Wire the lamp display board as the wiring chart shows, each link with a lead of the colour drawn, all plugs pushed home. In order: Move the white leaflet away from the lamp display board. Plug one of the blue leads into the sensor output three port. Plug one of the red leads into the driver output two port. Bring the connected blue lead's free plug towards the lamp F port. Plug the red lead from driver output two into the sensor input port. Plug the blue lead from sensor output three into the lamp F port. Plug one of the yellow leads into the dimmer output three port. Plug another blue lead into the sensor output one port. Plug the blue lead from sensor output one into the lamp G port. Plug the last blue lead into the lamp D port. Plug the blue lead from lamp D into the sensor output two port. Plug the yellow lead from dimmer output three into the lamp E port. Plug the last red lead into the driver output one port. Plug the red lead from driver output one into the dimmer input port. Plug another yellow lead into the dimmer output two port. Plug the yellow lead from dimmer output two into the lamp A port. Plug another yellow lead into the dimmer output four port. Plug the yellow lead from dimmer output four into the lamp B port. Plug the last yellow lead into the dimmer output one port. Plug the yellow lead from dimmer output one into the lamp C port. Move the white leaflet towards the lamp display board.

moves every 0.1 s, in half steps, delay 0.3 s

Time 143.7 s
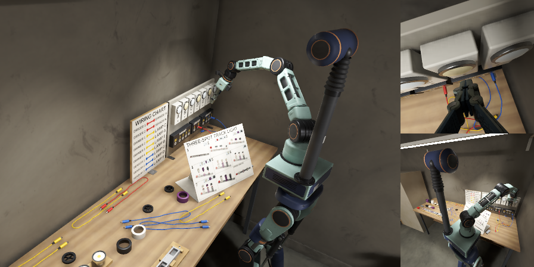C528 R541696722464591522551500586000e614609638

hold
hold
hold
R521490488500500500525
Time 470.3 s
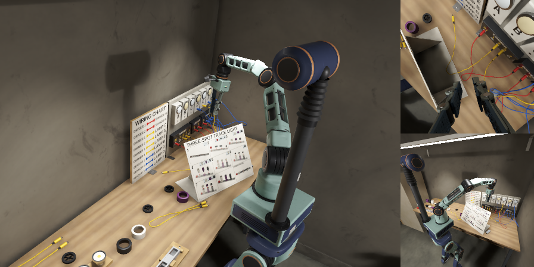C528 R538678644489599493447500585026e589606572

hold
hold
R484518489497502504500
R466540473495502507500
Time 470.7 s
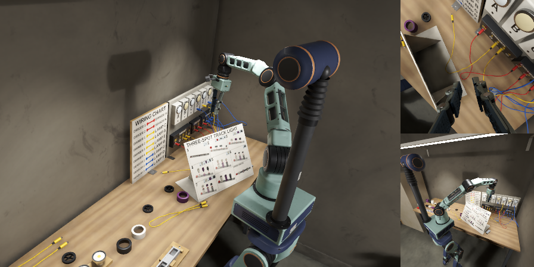C528 R538678644489599493447500585026e589606573

R450560462494504511500
R441568456493504515500
R432576448491504517500
R427584445490506519500
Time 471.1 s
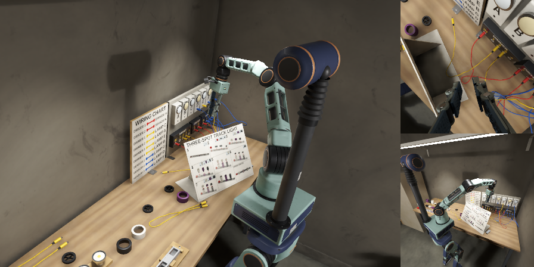C528 R535682641486599491448501585026e589606573

R425586443490506519500
R427584443490506519500
R425586443490506519500
R425586445490506519500
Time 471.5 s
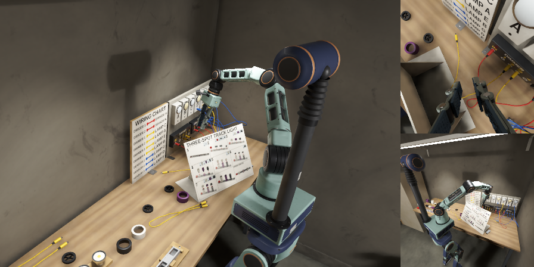C528 R520699631474596485451500587026e590608574

R425586443490506520500
R429584446492506519500
R434576451493506517500
R441564458495504515500
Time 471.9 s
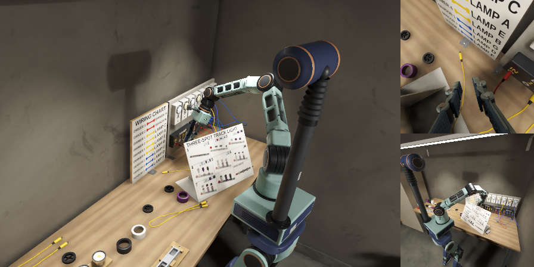C528 R504718618462590480455501589026e588616579

R457550467496504511500
R472534478497504507500
R484518489499502506500
hold
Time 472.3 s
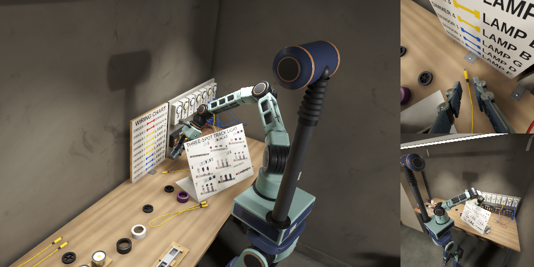C528 R488736607449583476458500591026e585630586

hold
hold
R496514499500492500503
R491528496500482500500
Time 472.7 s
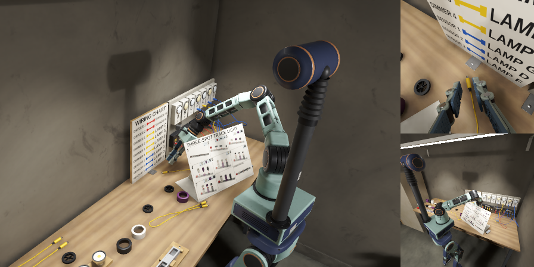C528 R485739605446581476459500591026e585632587

R485538495500476500500
R485542495500476500500
R487544493500482500500
R489544494500488500500
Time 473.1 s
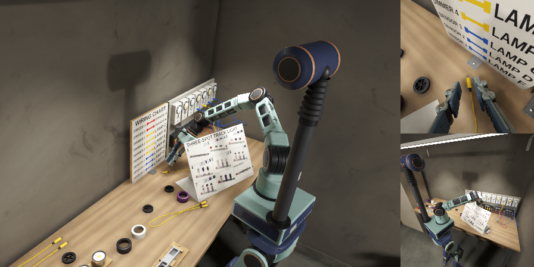C528 R484742604448581473454500589029e584636588

R493536495
R496528497
R498518500
R498512500
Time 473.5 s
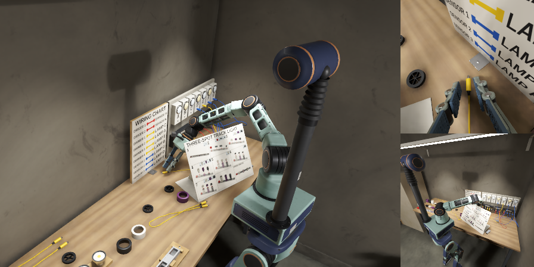C528 R481752603452580465441501581029e577648589

R500508500
hold
R500508500500500498490
R500508500500500498490
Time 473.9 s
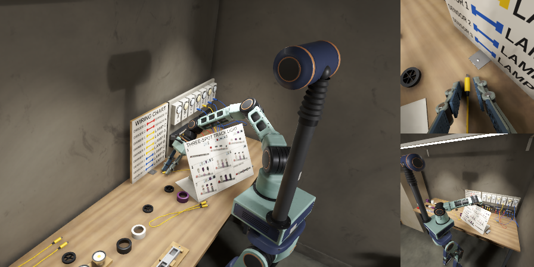C528 R481755603452580465441500581029e576650590

R500508500500500498490
R503508496500500500490
R503508496500500500490
R502506498500500498493
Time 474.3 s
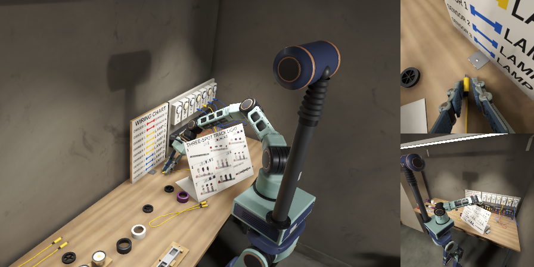C528 R480755603452581465441500581019e576650589

R500506500500500498494
R502506500500500498494
R502506500500500500495
hold
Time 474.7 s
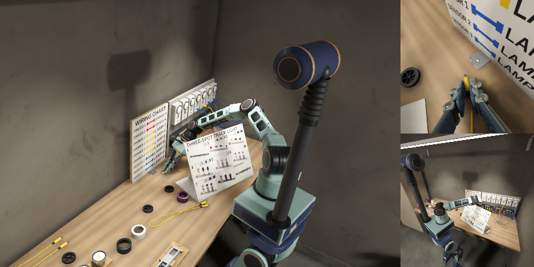C528 R481755603452581466441500581011e576650590

R502506500500500498500
hold
hold
hold
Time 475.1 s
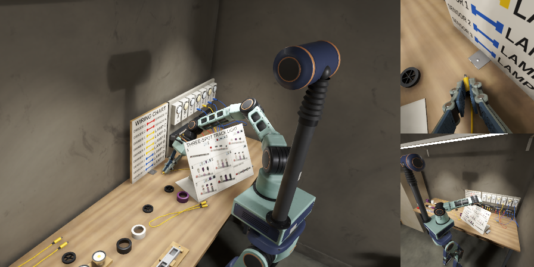C528 R481755603452580465441500581011e576650590

hold
R502480500
R502452500
R500424500
R502412502498502500500
R510410512498510500500e529440489
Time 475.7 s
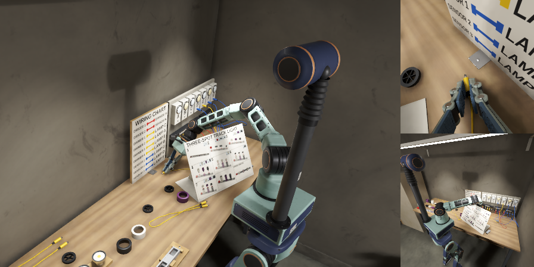C528 R481752603452581466442500581011e577646589

R520408522500520500500e543436488
R532410535500532500500e551426479
R541410551498542500500e555418470
R546412556498548500500e552416461
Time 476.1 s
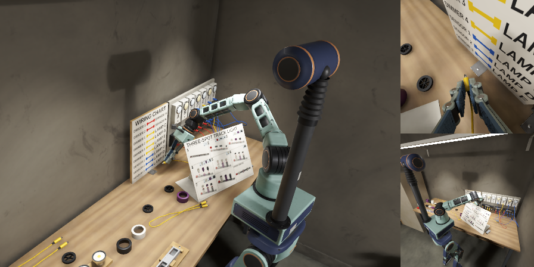C528 R482734605451581469446500584011e583632586

R548412558500550500500e545416454
R548412556500550500500e536418448
R550410558500550500500e525420442
R548414556498548500500
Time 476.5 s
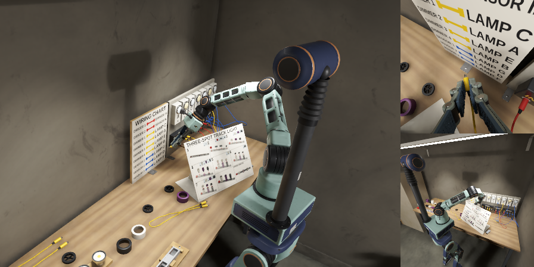C528 R491714615443581486476500597011e594613578

R548414558498550500500
R548416556500548498500
R544418555500546498500
R531432551500540500500
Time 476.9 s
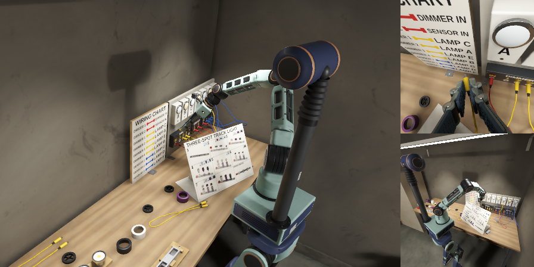C528 R501697626442581505509500600011e598600568

R510456545500530500500
R487482536500518498500
R473500525
R477506514502502500500
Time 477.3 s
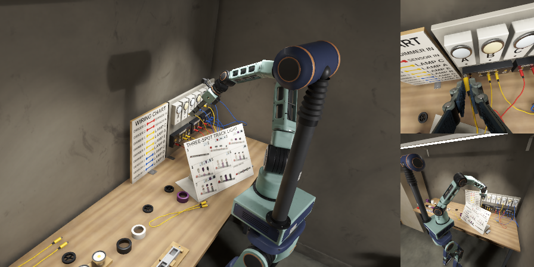C528 R510680637447581524542501591011e596589556

R493504505
hold
hold
hold
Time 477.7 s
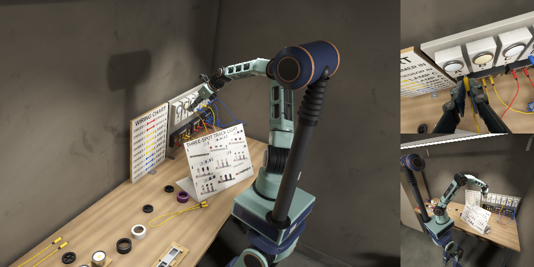C528 R507678644449582528549500587011e590590557

hold
hold
hold
hold
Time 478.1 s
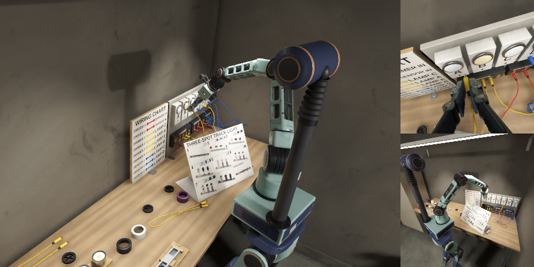C528 R507678643449581529549500587011e591590557

hold
hold
hold
hold
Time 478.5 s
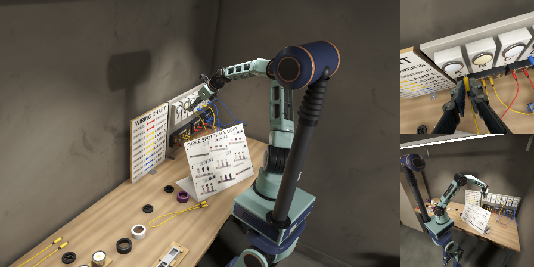C528 R507678643449581529549500587011e591590557

hold
hold
hold
hold
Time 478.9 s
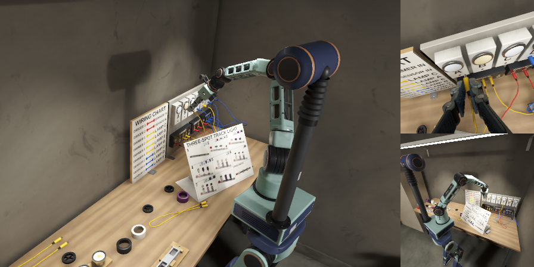C528 R507678643449581529549500587011e591590557

hold
R493522495
R486546489
R480564486
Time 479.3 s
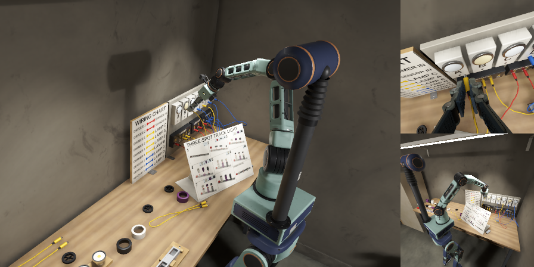C528 R507678643449581529549500587011e591590557

R478568486
R480560488
R481544494
R482526501
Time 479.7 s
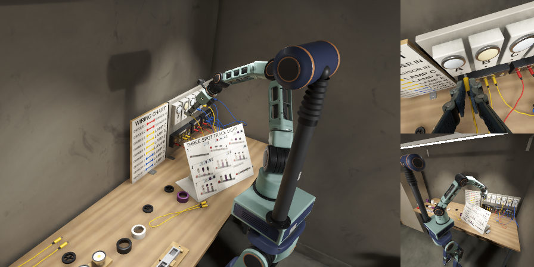C528 R504686642449581529549500587011e589592559

R480512506
R489504506
hold
hold
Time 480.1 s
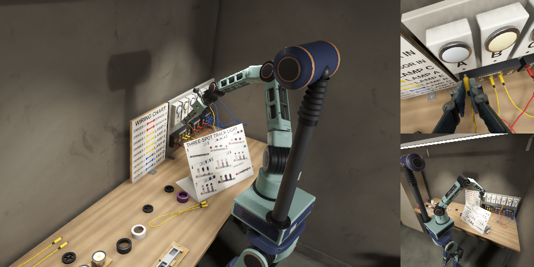C528 R500696640449581529549500587011e586596563

hold
hold
R495498503
R491498506
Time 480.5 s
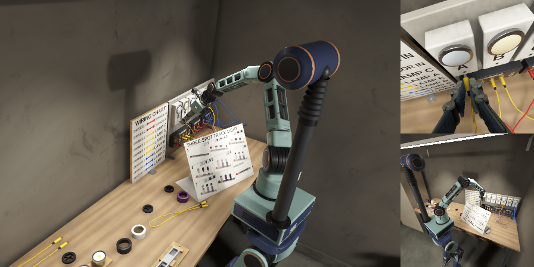C528 R498697641449581529549500587011e584596564

R491498506
R491500504
R489498506502500502500
R486498508
R484498509
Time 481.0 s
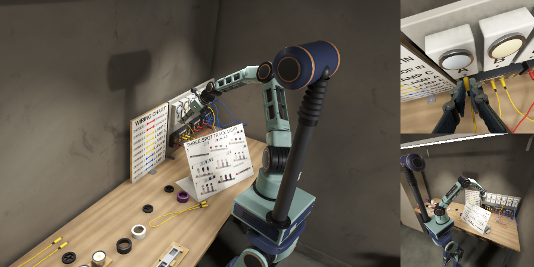C528 R497697642449581529549500587011e583597564

R482498511
R479498512
R477496512
R484496509
